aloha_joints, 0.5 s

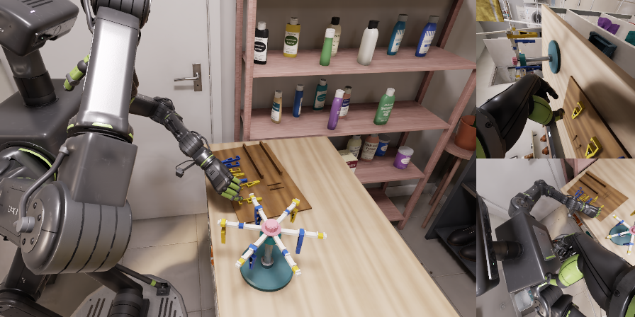R joints 114 38 -55 106 -25 100 -111, 173 -91 526, -82 1 -57, 42 68 -60, 49, tips 15 15 124, 21 79 125, 4 79 125, -12 80 122, -27 82 110. L joints 33 50 -60 124 17 -44 -19, 467 121 73, 74 14 -66, -18 98 0, 13, tips 15 -27 124, 15 -67 125, 6 -43 74, -10 -40 66, -22 -39 60. Torso joints 457. Base. Camera 437 -623 759, 3 81 -59, 100 -2 2
[0.573, 0.880, -1.051, 2.166, 0.299, -0.774, -0.332, 0.14, 0.015, -0.027, 0.124, 0.015, -0.067, 0.125, 0.006, -0.043, 0.074, -0.010, -0.040, 0.066, -0.022, -0.039, 0.060, 1.997, 0.659, -0.966, 1.849, -0.435, 1.744, -1.938, 0.51, 0.015, 0.015, 0.124, 0.021, 0.079, 0.125, 0.004, 0.079, 0.125, -0.012, 0.080, 0.122, -0.027, 0.082, 0.110, 0.457, 0.000, 0.000, 0.000]

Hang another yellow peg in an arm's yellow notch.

[0.416, 0.871, -1.008, 2.095, 0.050, -0.665, -0.267, 0.14, 0.015, -0.027, 0.124, 0.015, -0.067, 0.125, 0.006, -0.044, 0.074, -0.010, -0.040, 0.066, -0.021, -0.039, 0.059, 1.997, 0.658, -0.966, 1.848, -0.435, 1.745, -1.939, 0.52, 0.015, 0.015, 0.124, 0.021, 0.080, 0.125, 0.004, 0.079, 0.125, -0.012, 0.079, 0.122, -0.027, 0.082, 0.110, 0.457, 0.000, 0.000, 0.000]
